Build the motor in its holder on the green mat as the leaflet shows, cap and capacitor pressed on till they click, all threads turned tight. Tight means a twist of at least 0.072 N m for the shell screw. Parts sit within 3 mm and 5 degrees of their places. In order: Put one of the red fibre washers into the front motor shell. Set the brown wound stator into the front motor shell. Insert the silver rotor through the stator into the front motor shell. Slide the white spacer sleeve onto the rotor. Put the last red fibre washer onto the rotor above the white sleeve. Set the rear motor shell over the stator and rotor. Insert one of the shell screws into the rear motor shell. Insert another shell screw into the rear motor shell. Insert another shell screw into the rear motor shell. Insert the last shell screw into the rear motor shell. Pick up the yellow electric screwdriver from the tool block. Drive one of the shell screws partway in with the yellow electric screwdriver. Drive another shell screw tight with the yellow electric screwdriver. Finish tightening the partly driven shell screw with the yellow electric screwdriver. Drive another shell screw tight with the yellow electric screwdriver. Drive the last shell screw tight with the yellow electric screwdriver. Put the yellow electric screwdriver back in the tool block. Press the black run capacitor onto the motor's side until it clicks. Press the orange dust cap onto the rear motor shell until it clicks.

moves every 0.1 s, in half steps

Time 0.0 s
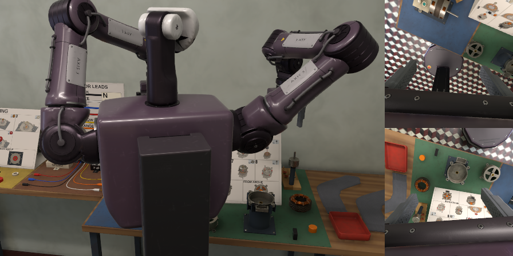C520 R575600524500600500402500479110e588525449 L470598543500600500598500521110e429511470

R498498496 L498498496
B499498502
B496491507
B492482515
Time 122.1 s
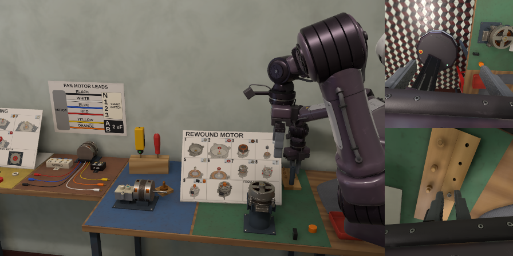C520 R620692618500600500595500530018e657589562 L560597475500600500518500598110e558518394

R501516498
R501512498
R501506496
R501500496
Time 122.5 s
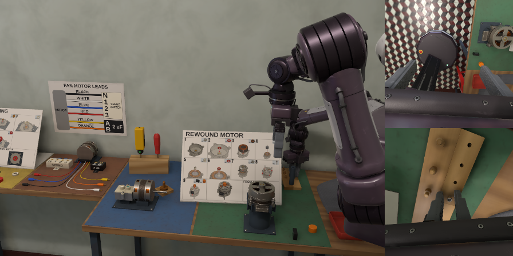C520 R619696618500600500595500530018e656591562 L560597475500600500518500598110e558518394

hold
R501498496500500500495
hold
hold
hold
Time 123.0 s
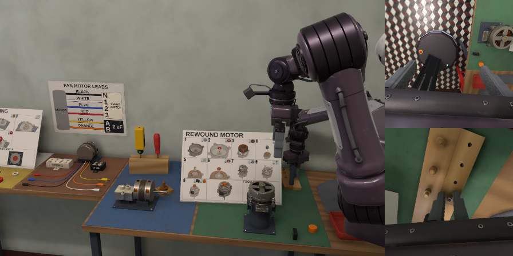C520 R620696618500600500595500530013e656591562 L560597475500600500518500598110e558518394

R501496496500500500496
hold
R501498498500500500497
R501498498
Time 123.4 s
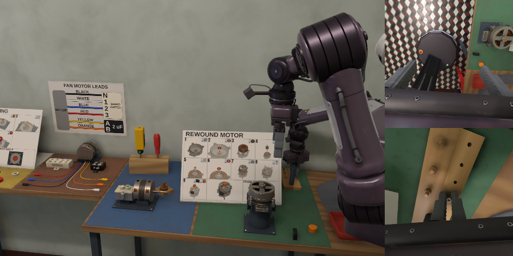C520 R620696618500600500595500530008e655591562 L560597475500600500518500598110e558518394

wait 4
R501496496
hold
R501496496
hold
hold
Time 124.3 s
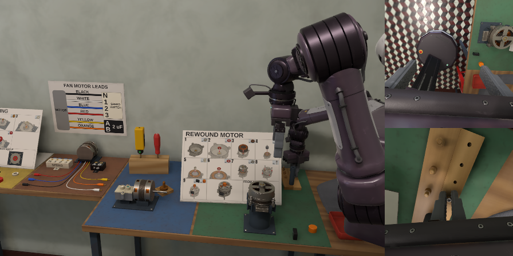C520 R620695618500600500595500530008e656591562 L560597475500600500518500598110e558518394

R501476496
R501454496
R501442496
R502442494500498500500
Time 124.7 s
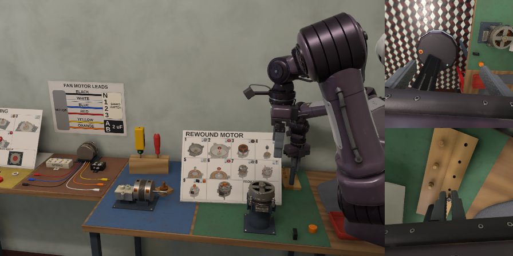C520 R620686618500600500595500530008e659588561 L560597475500600500518500598110e558518394

R501442490500494500500
R499442479500486500500
R498444468500476500500
R495444457500468500500
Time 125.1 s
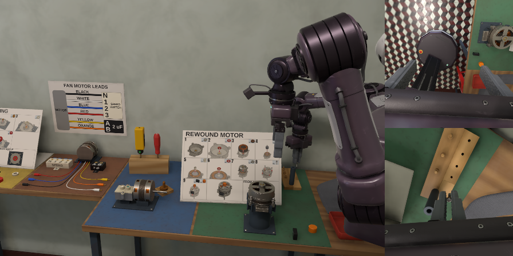C520 R619675614500600500591500540008e666583560 L560597475500600500518500598110e558518394

R490444446500464500500
R482446435500464500500
R468452425498474499500
R452456417498484499500e498486499
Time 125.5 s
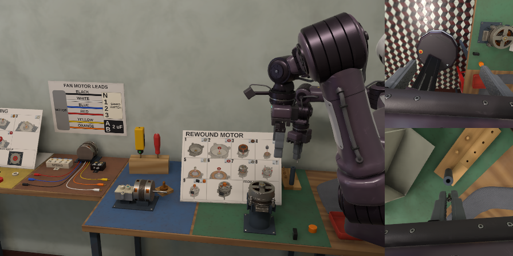C520 R614663599500600500578500563008e673581558 L560597475500600500518500598110e558518394

R438462415e481476503
R430470419e463472507
R426474420e452472508
R424476422e447466506
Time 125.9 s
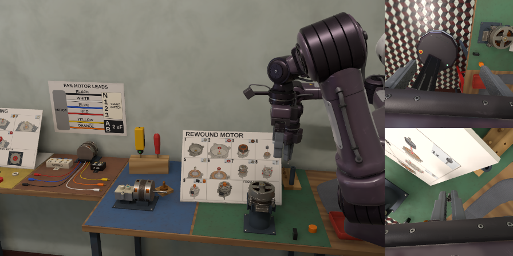C520 R598656581500600500577500564008e668576559 L559597475500600500518500598110e558518394

R423476426e434468505
R421478425500502500500e429464502
R421478425e424460496
R420478427500502500500e423462492
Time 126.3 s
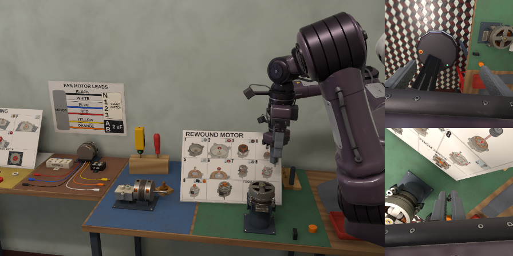C520 R580652566500600500578499563008e653568559 L560597475500600500518500598110e558518394

R420478427e419460485
R420480427499502502500e416466480
R420486427e416482480
R423496430500502500500e417492478
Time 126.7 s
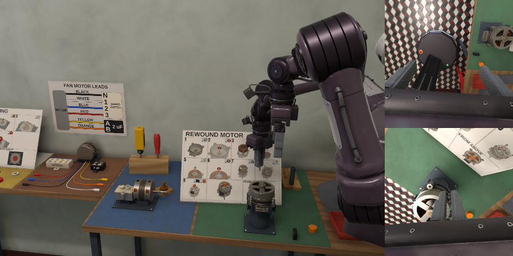C520 R562649550500600500579500562008e636561555 L560597475500600500518500598110e558518394

R442520445e430504481
R464538465
R486544484
R500540494499500502500
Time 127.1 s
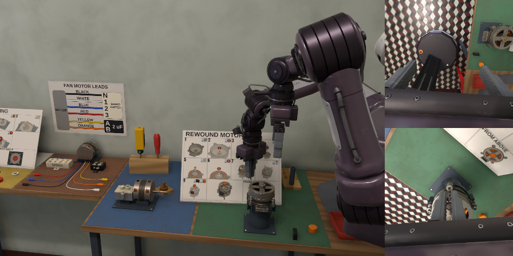C520 R555657544501600500579499562008e624563553 L559597475500600500518500598110e558518394

R504524499
hold
R501498498
hold
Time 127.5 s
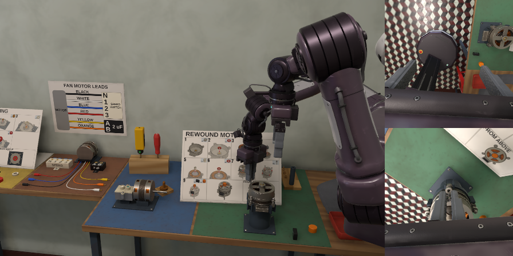C520 R555659544500600500579500561008e624565553 L560597475500600500518500598110e558518394

hold
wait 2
R502500501
hold
R501498498
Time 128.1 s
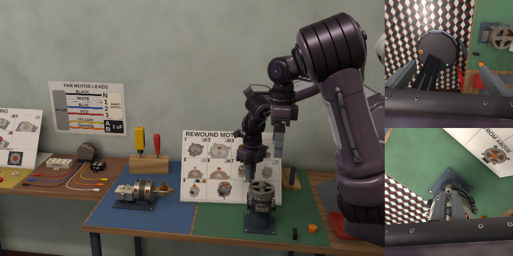C520 R555659544500600500579500561008e624565553 L560597475500600500518500598110e558518394

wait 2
R501500496
R499506496
R499510496
R499510496
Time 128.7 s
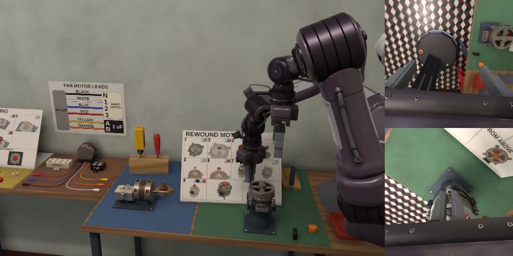C520 R555660544500600500579500561008e624565553 L560597475500600500518500598110e558518394

R499508496
R501508498
R502510499
R503510497
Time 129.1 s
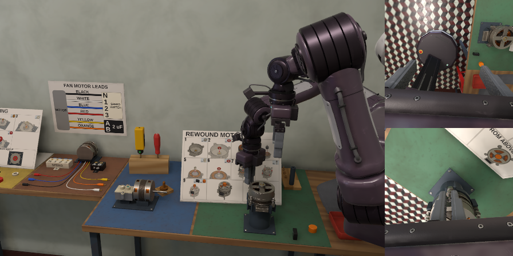C520 R554663544500600500579500561008e623567554 L560597475500600500518500598110e558518394

R501510498
R501510498
R501510498
R501508496
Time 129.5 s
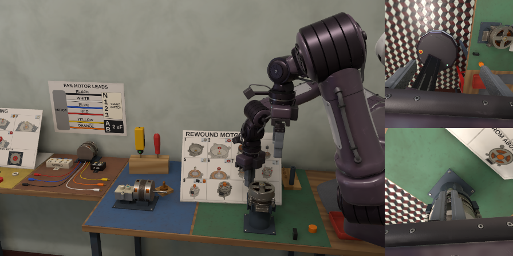C520 R554665544500600500579500561008e623568554 L560597475500600500518500598110e558518394

R501504496
R501500496500500500507
hold
hold
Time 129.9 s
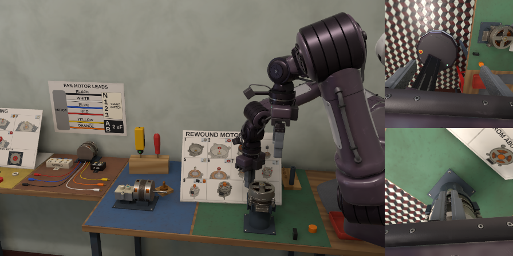C520 R554666544500600500579500561008e622568554 L560597475500600500518500598110e558518394

hold
R501498498
hold
hold
R502496499 L501496496
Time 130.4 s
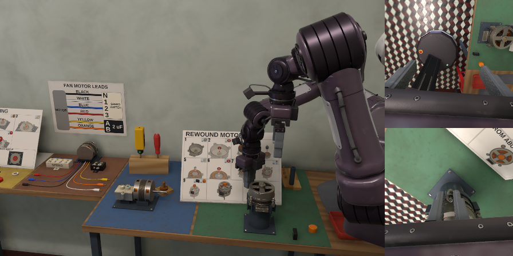C520 R554666544500600500579500561015e622568554 L560597475500600500518500598110e558518394

R502488499e494488498 L501488496e499490504
R501476496e494476498 L501478498e498476506
R501466496e494466498 L502466499e498464506
R502456499e496460499 L503456497e501460504
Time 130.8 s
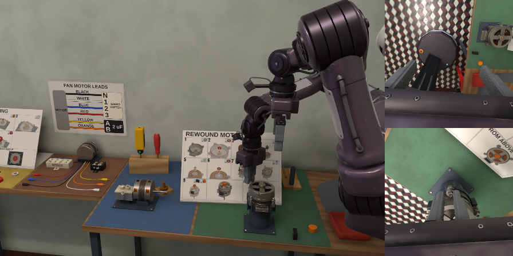C520 R555660544500600500579500561015e623563554 L560591475500600500518500598110e558513394

R501446498e497456497 L501448496e506458502
R501450496e496460499 L501452496e503460503
R501458496e496462499 L501458496e499460504
R501458498e496460499 L501458498e499460504
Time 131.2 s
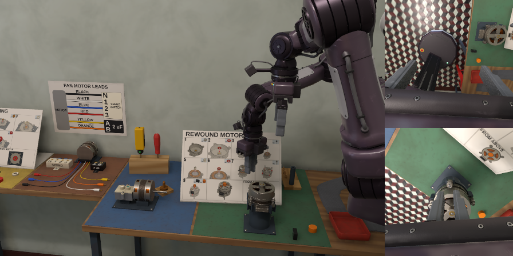C520 R555650544500600500579500561015e623554554 L560581475500600500518500598110e559504394

R500458500e494460498 L501460498e498460506
R501460498e494462498 L501460496e498460506
R501460496e494462498 L501458496e499460504
R501458496e496462499 L503458497e499460504
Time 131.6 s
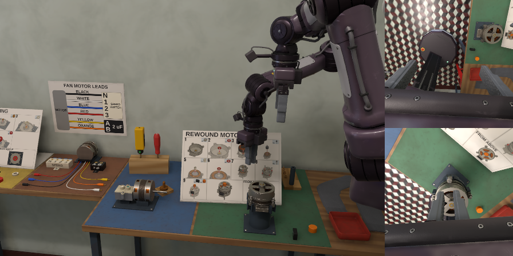C520 R554641544500600500579500561015e623545554 L559572475500600500518500598110e559495394

R502458499e496462499 L503460497e499460504
R502456499e496460499 L501458496e499460504
R501456498e494460498 L501458496e501460504
R501460496e494462498 L501460496e498460506
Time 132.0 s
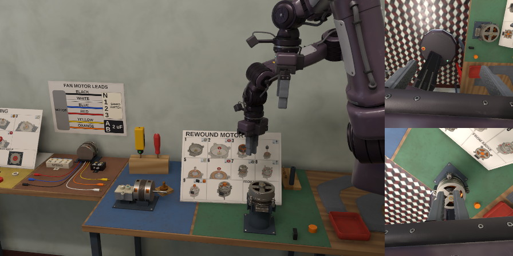C520 R554632544500600500579500561015e623535554 L560563475500600500518500598110e559486393

R501460496e494462498 L501460496e498460506
R501462496e494462498 L501462498e498460506
R501470498e492466498 L501470498e494462507
R501482498e492478498 L501484496e492474508
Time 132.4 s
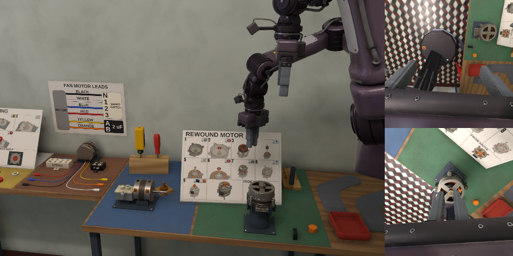C520 R554624544500600500579500561015e623527554 L560555475500600500518500598110e558477394

L501494496
R503498497
hold
hold
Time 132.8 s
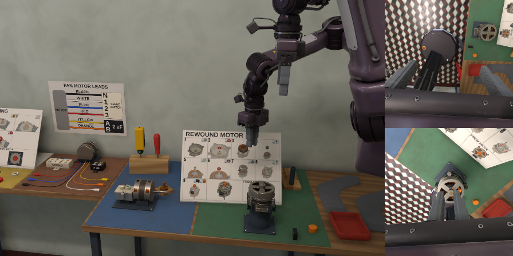C520 R554624544500600500579500561015e622526554 L559555475500600500518500598110e558476394

hold
B501501498
B503504492
B508509481
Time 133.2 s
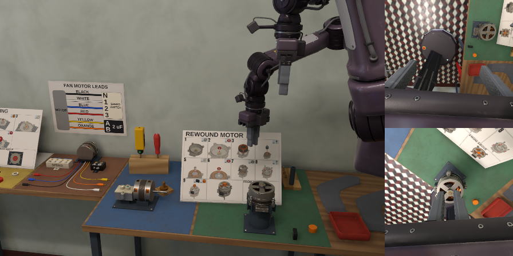C520 R555624545500600500580500560015e623526554 L559555476500600500520500598110e557476394

B513514470
B518518459
B522522450
B526526442
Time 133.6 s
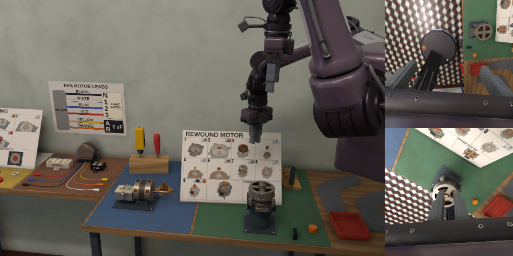C520 R559624552500600500587500549015e627526552 L554555484500600500533500594110e542476402

B528529435
B531531430
B533533426
B534533423
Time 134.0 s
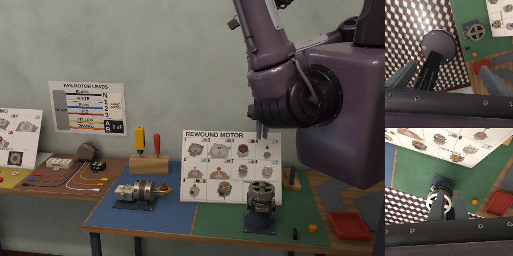C520 R568624563500600500596500528015e634526548 L548555497500600500553500585110e519476419

B534533423
B534533425
B532532427
B530530431
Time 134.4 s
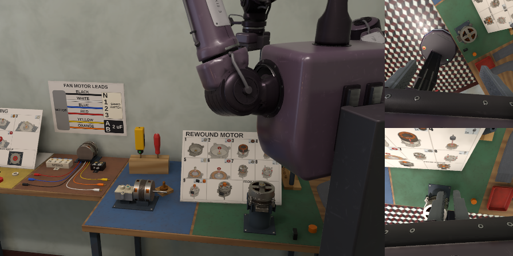C520 R579624572500600500600500505015e641526542 L544555512500600500571500571110e499476444

B527527438
B524524446
B520520454
B516516464
